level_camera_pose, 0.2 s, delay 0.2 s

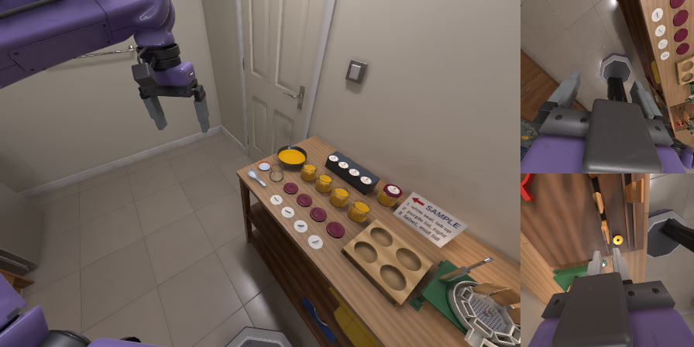R 641 557 -177, 0 100 0, -85 0 -53, 22. L -178 226 385, 0 100 0, 99 0 -11, 94. Base. Camera 708, 0 71 70, 100 0 0
R660639206500600500415500447022 L456556346500600500599500489094 B500500500

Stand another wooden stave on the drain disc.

R662646201501600500417500444022 L455557346
